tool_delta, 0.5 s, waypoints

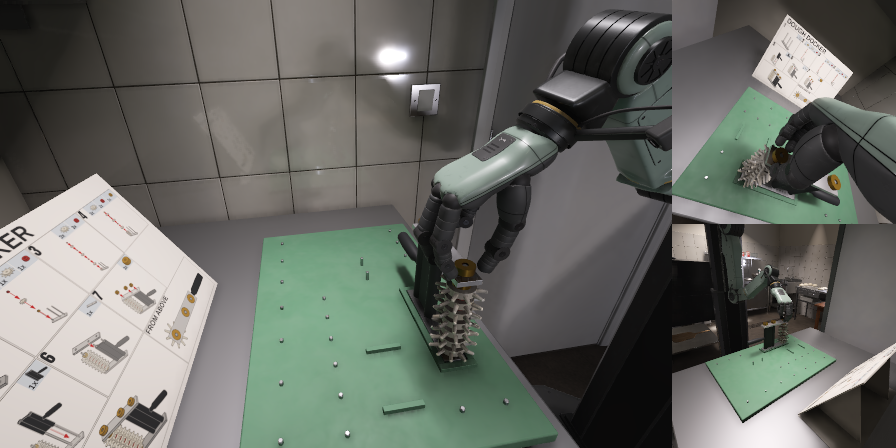R 159 234 336, 0 100 0, -100 0 -1, 29, tips 20 32 149, 31 80 150, 8 81 150, -13 48 79. Base. Camera 422, -2 46 89, 100 4 0

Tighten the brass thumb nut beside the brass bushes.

R498499506501499500501t499500500i500499500m500500500r500500500 B500500500
